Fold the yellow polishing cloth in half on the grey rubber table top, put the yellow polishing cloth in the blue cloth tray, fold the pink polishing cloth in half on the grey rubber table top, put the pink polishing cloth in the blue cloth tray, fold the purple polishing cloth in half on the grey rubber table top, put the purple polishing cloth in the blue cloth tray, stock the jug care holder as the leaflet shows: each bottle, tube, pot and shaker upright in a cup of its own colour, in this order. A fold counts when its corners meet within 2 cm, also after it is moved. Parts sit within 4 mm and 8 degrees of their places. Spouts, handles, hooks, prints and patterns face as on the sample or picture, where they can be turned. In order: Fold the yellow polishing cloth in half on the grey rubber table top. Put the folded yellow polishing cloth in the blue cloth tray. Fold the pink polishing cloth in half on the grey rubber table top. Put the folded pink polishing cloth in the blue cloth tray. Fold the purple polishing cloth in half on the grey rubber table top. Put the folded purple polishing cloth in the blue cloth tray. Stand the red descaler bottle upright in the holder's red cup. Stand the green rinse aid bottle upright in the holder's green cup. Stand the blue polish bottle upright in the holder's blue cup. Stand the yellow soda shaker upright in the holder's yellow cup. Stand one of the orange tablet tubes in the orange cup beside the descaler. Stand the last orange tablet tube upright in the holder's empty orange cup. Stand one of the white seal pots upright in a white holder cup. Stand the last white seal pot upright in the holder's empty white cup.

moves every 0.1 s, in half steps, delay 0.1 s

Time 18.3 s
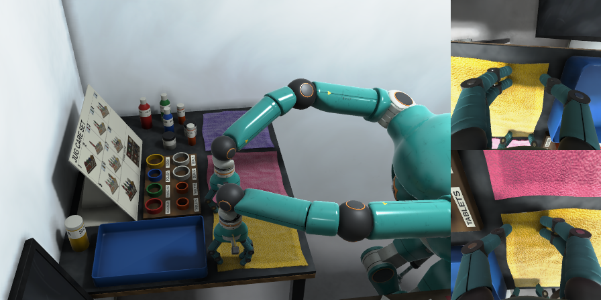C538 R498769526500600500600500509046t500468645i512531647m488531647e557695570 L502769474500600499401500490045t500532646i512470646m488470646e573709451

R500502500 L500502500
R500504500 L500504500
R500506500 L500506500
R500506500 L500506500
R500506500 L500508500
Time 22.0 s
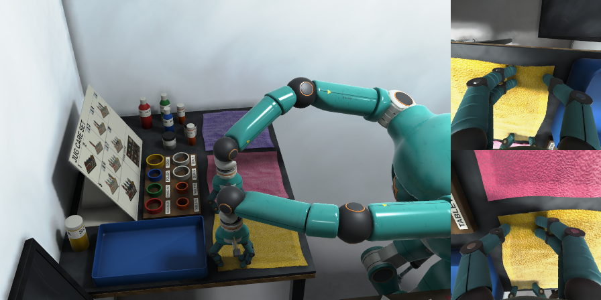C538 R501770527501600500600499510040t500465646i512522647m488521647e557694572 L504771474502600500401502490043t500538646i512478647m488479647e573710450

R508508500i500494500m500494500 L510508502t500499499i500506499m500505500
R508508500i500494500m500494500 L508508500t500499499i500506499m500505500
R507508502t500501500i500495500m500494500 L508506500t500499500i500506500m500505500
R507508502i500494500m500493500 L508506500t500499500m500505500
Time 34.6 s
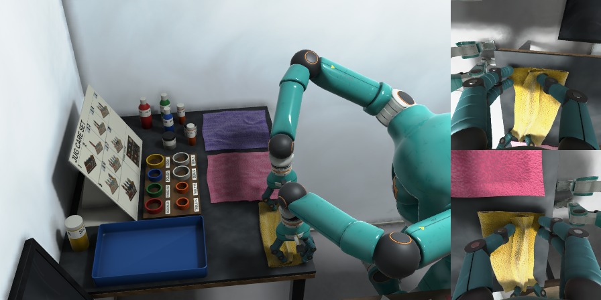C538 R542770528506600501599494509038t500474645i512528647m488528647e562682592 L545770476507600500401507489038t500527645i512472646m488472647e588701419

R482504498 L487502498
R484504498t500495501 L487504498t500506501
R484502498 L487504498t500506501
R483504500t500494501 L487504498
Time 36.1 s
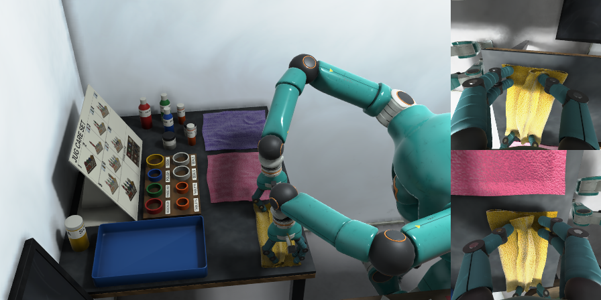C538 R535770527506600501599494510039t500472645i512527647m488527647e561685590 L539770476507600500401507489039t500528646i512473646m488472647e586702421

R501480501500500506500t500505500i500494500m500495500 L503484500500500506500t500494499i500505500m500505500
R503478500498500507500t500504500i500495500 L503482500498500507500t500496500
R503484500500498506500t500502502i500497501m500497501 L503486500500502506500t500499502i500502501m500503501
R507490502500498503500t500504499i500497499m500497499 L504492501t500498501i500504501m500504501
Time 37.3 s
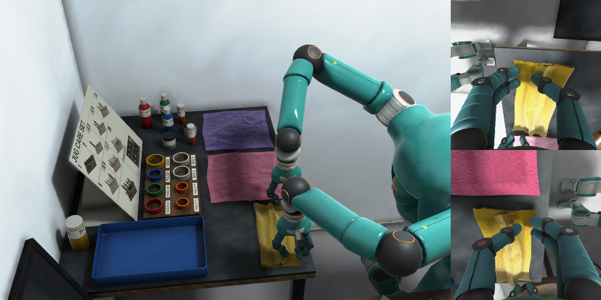C538 R544765529500600500599500510016t500483645i512515646m488516646e564679595 L544766477502600500400502491017t500517645i512483647m488484647e589699418

R501520501 L500518500
R500512500 L500512500
hold
hold
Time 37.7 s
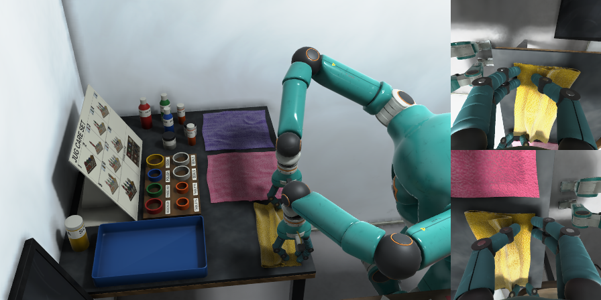C538 R544769529500600500599500510017t500482645i512516646m488516647e563681594 L545770477503600500400503491017t500517645i512483647m488484647e588701418

hold
R500502500 L500502500
R500504500 L500504500
R500506500 L500506500
R500506500 L500508500
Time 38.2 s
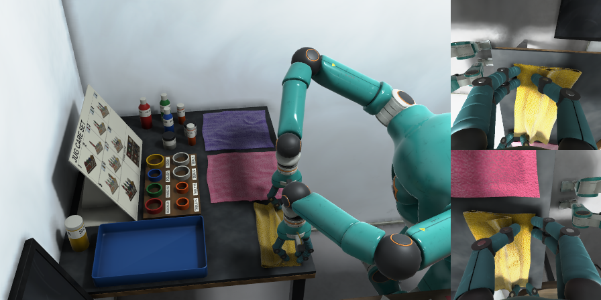C538 R544770529500600500599500510017t500482645i512516646m488516647e563681594 L545771477502600500400502491017t500517645i512483647m488484647e588701418

R500506500
R500506500
R500506500
Lt500501501
hold
R500506500
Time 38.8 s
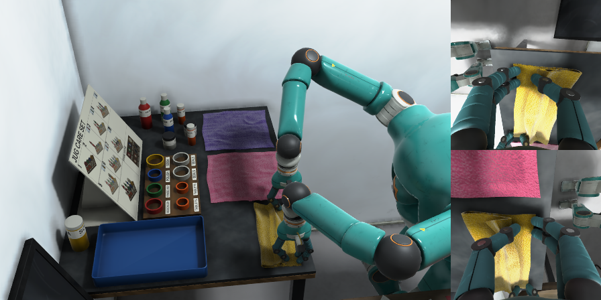C538 R544771529500600500599500510017t500482645i512516647m488516647e563681594 L544771477502600500400502491016t500517645i512483647m488484647e588701418

Lt500502501
hold
L500508500
Ri500500501
hold
Rt500504500i500496500m500495500 L503506500t500496501i500506500m500505500
Ri500495500 Lt500496500
Rt500505500m500495500 Lt500495500m500505500
R500506500t500500499i500499500m500494500 Lt500500499i500506500m500505500
R500506500m500494500 Li500506500m500505500
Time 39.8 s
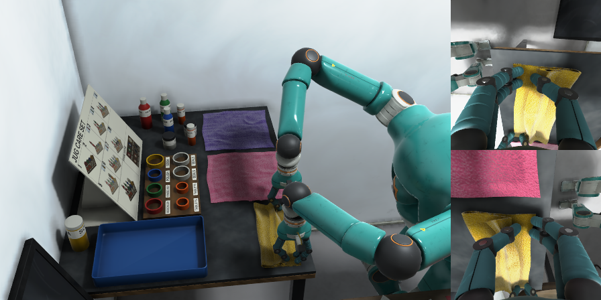C538 R544771529500600500599500510013t500484646i512516647m488512647e563681594 L544771477502600500400502491010t500516646i512489647m488488647e588701418

R500504500t500499500m500494500 L503506500500500497500i500506500m500505500
R500504500m500494499 Li500506500m500505500
Rm500494499 Li500506500m500505500
Rm500494500 L500506500t500501500i500505499m500506499
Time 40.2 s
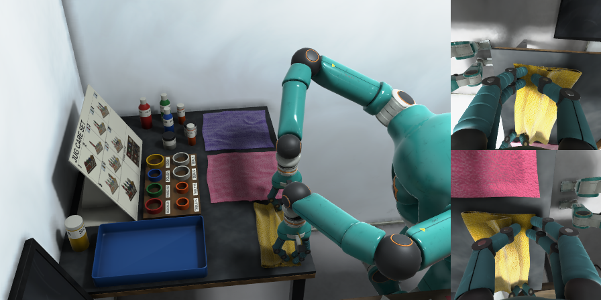C538 R544771529500600500599500510011t500483646i512516647m488506647e563681594 L545771477502600500400502491005t500517645i512495647m488494647e588701418

R500506500t500505498i500495498m500497498 Li500502499m500503499
Rt500518492i500485494m500488493 Lt500489496i500509495m500508496
Rt500530484i500476489m500479487 Lt500477489i500517490m500516491
Rt500530482i500477488m500478486 L503506500t500468482i500524485m500522486
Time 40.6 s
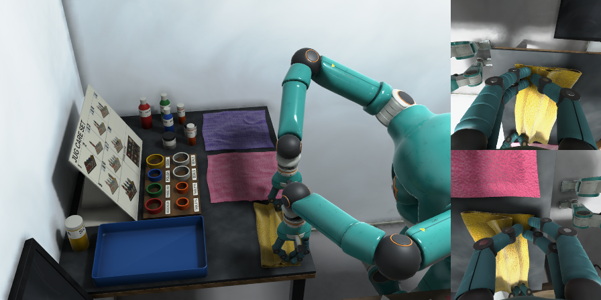C538 R544771529500600500599500510000t500489643i512508644m488500645e563681594 L544771477502600500400502491000t500513644i512502645m488500645e588701418

Ri500484492m500479487
R500500500i500484492m500480488 L500498500t500476486i500519488
Rt500525484 Lt500478486m500517489
Rm500480488
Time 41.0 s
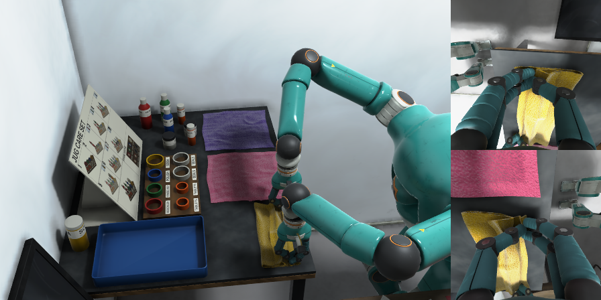C538 R544771528500600500599500510000t500492642i512504643m488498644e563681594 L545772477503600500400503491000t500506641i512506643m488504643e588702418

hold
Li500515489
Lt500480487i500513490m500515490
L497500500t500488492i500504495m500506495
L497498500t500503500i500487502m500489502
L497498500499500501500t500515504i500478504m500477504
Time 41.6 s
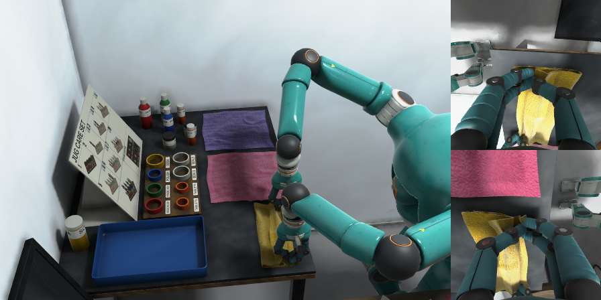C538 R544771528500600500599500510000t500492642i512504643m488498644e563681594 L544771477503600500400503491000t500506641i512503643m488502643e588701418

L494496500t500517504i500476504m500477504
L493498501t500514504i500483503m500483503
L492500500m500493501
L490502498
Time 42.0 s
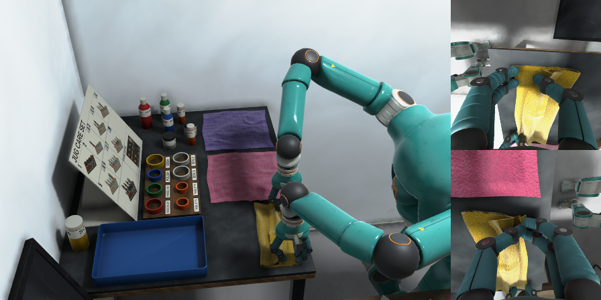C538 R544771529500600500599500510000t500492642i512503643m488498644e563681594 L543771477502600500400502491024t500521645i512480647m488480647e588701419

L490502498t500502501
L490500498t500501501
L490500498t500501502
Lt500500502i500501500m500501500
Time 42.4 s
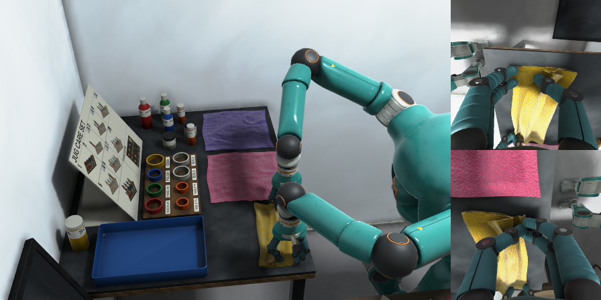C538 R544771529500600500599500510000t500492642i512503643m488498644e563681594 L541771477502600500400502491024t500521645i512480647m488480647e587702420

L500500500
L504498501
L507498502
L510500502t500501500
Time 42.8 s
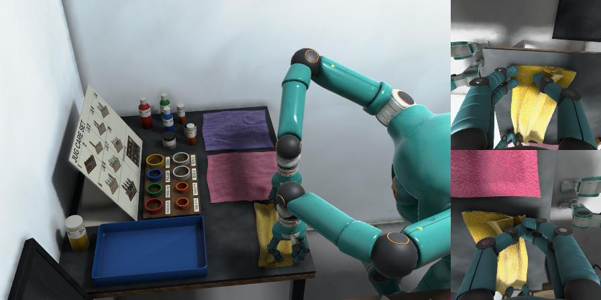C538 R544771528500600500599500510000t500492642i512503643m488498644e563681594 L541770477502600500400502491024t500521647i512480647m488480647e587701420

L510500502t500500499
L508500500
L506500500
L506502500t500499499
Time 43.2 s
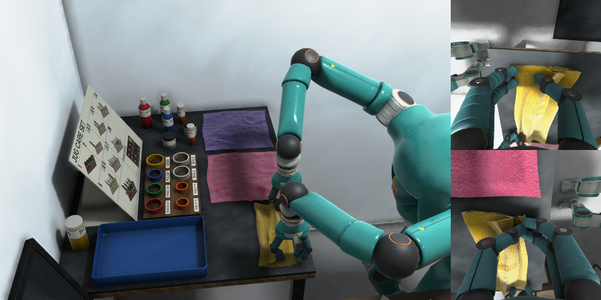C538 R544771528500600500599500510000t500492642i512503643m488498644e563681594 L543770477502600500400502491024t500521646i512480647m488480647e588701419

hold
hold
L500500500
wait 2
L501502501500498503500
L503508503501498507500
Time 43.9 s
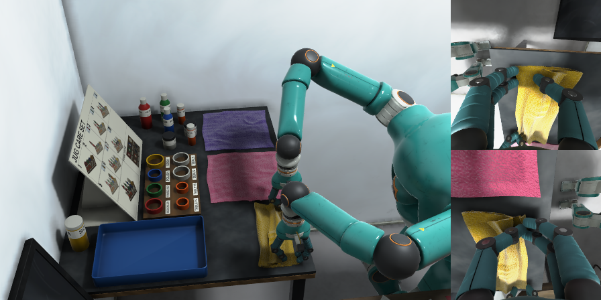C538 R544771529500600500599500510000t500492642i512503643m488498644e563681594 L544770477502600500400502490023t500521645i512480647m488480647e588701418

L501512501501500507500
L500510503
L500510503
hold
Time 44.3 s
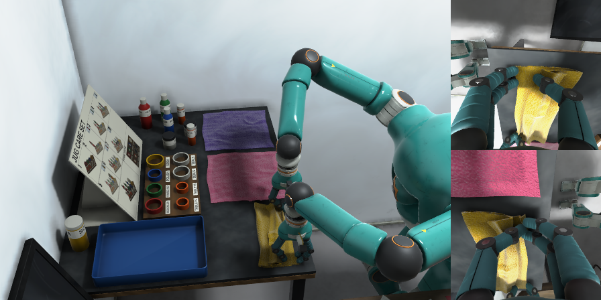C538 R544771528500600500599500510000t500492642i512503643m488498644e563681594 L544771477498600500401498490023t500520645i512480647m488480647e589701417

L501508501t500500501
Li500501500
hold
Lt500501501
hold
hold
L500508503
Li500502500
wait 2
L501508501500500500500
L503508503500500506500
L503508503500500508500
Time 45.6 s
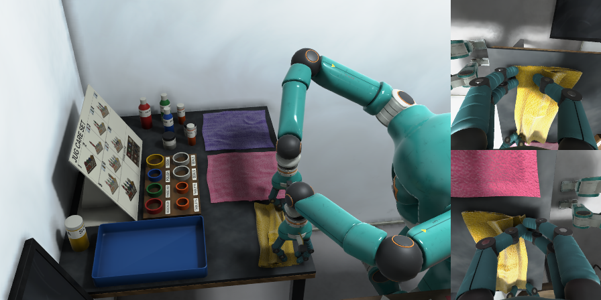C538 R544771528500600500599500510000t500492642i512503643m488498644e563681594 L544771477497600500401497489023t500520646i512480647m488480647e589701417

L501508501500502508500
L499508501500502506500t500501500
L499508501500500503500
hold
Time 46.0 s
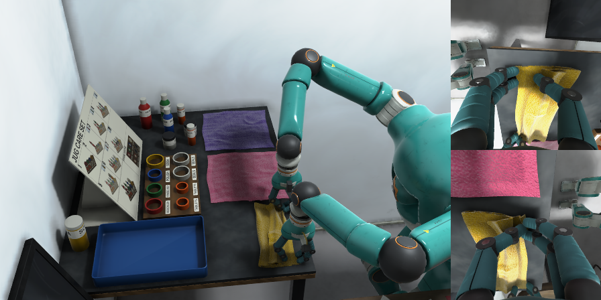C538 R544771529500600500599500510000t500492642i512503643m488498644e563681594 L544771477491600499401491490024t500521646i512481646m488481647e590701416

hold
hold
Lt500499500
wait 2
L496506501t500495500i500504501m500505500
L493506501t500494500i500499501
L490506501t500494499m500506499
L489508500t500494500m500506500
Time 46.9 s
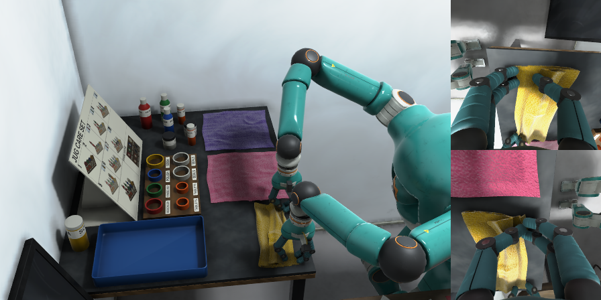C538 R544771528500600500599500510000t500492642i512503643m488498644e563681594 L544771477491600499401491489020t500518646i512480647m488483647e590701416

L489508500t500494500m500506500
L489510500i500502500
L487510501t500494500i500502500m500506500
L487510501t500494499i500502499m500506499
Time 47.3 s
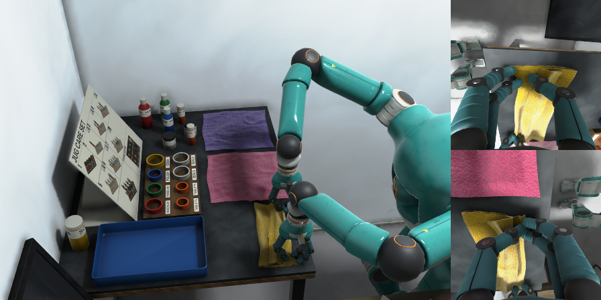C538 R544771528500600500599500510000t500492642i512503643m488498644e563681594 L543771477491600499401491490013t500511646i512475647m488489647e589701417

L490512501t500494499i500502499m500506499
L492512500t500495500i500502500m500506500
L492512500501500504500t500496500i500501500m500506500
Lt500499500m500502499
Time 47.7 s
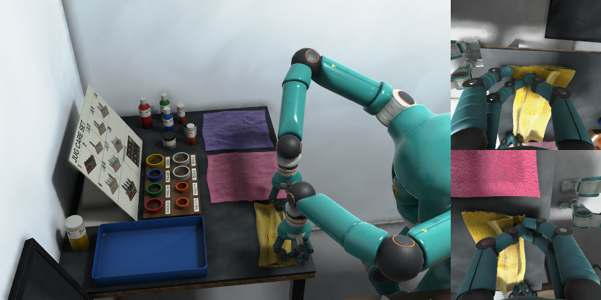C538 R545771528500600500599500510000t500492642i512503643m488498644e563681594 L542771477492600499401492490006t500505645i512472646m488492647e589701417

Lt500488494i500512498m500513494
Lt500477485i500523494m500522488
Lt500495497i500505499m500507497
Lt500488493i500513497m500515493
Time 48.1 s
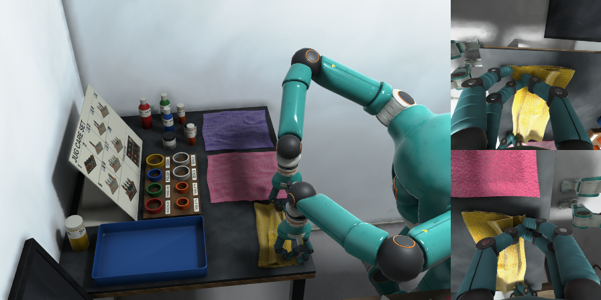C538 R544771529500600500599500510000t500492642i512503643m488498644e563681594 L541771477491600499401491490000t500496641i512479645m488496646e589701417

Lt500480485i500515494m500524487
Lt500476482i500518493m500527485
hold
Lt500480485i500511496
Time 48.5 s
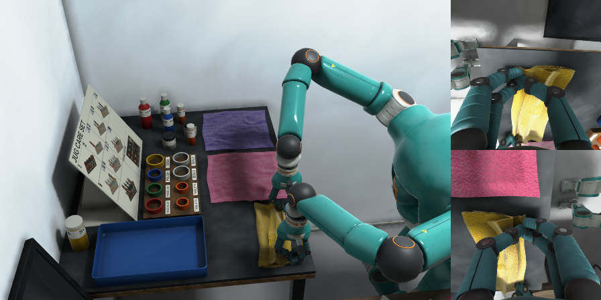C538 R544771529500600500599500510000t500492642i512503643m488498644e563681594 L541772477490600500401490490000t500493640i512487642m488497645e589701417

Li500512496m500520488
hold
Lt500498498
Lt500518505m500517490
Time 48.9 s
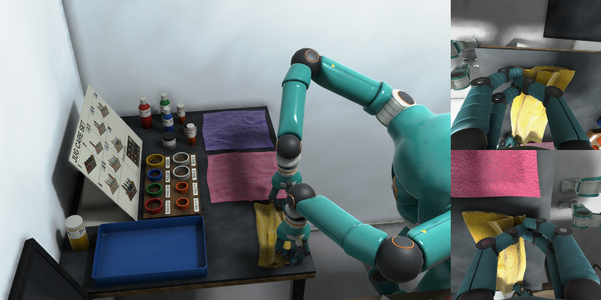C538 R544771529500600500599500510000t500492642i512503643m488498644e563681594 L541772477490600499401490490000t500489638i512487642m488505642e589702417

Lt500516504m500517490
Lt500515502
Lt500516502
Lt500520505
